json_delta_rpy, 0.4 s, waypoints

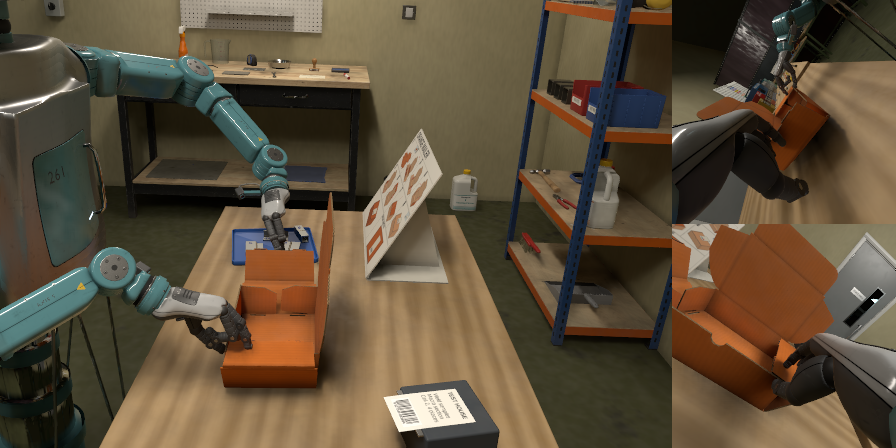R 410 -125 70, 32 10 -94, 95 -3 32, 8, tips 18 44 122, 14 90 126, 6 43 75. L 472 224 91, 27 -30 -92, -4 95 -32, 40, tips 16 -9 124, 15 -84 126, 6 -44 75. Base. Camera 596 -995 657, 0 93 -38, 100 2 4

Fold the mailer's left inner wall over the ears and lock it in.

{"right": {"position": {"x": 0.2, "y": 0.3, "z": -2.0}, "rotation": {"roll": 0.5, "pitch": 0.4, "yaw": -0.2}, "grip": 0.00, "thumb": {"thumb_x": 0.4, "thumb_y": 4.4, "thumb_z": -1.7}, "index": {"index_x": 1.1, "index_y": -5.3, "index_z": 0.0}, "middle": {"middle_x": 0.0, "middle_y": 0.1, "middle_z": 0.3}}, "left": {"position": {"x": 1.0, "y": -50.0, "z": 0.0}, "rotation": {"roll": -8.3, "pitch": -1.3, "yaw": -1.8}, "grip": 0.42, "thumb": {"thumb_x": 0.0, "thumb_y": 0.1, "thumb_z": 0.0}, "index": {"index_x": 0.0, "index_y": -0.7, "index_z": 0.0}, "middle": {"middle_x": 0.0, "middle_y": 0.0, "middle_z": -0.6}}, "base": {"forward": -0.3, "left": -0.3, "turn_left": 0.0}}
